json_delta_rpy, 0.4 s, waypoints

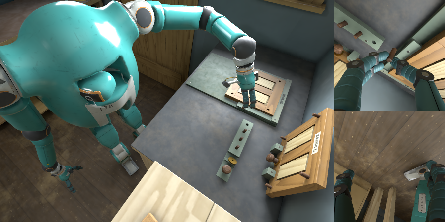R -34 -403 358, 23 4 -97, -78 61 -16, 126, tips 0 -75 146, 12 74 147, -12 74 147. L 505 387 931, 46 0 -89, -58 76 -30, 5, tips 0 10 145, 12 -8 147, -12 -17 147. Base. Camera 540 -124 1461, -39 39 -83, 72 70 -1

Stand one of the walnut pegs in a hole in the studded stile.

{"right": {"position": {"x": 0.0, "y": -0.1, "z": -0.1}}, "left": {"position": {"x": -68.7, "y": 47.1, "z": -0.5}, "rotation": {"roll": 0.6, "pitch": 0.1, "yaw": 8.8}, "grip": 0.00, "thumb": {"thumb_x": 0.0, "thumb_y": -7.1, "thumb_z": -2.4}, "index": {"index_x": 0.0, "index_y": 10.2, "index_z": -4.5}, "middle": {"middle_x": 0.0, "middle_y": 0.0, "middle_z": -0.7}}}
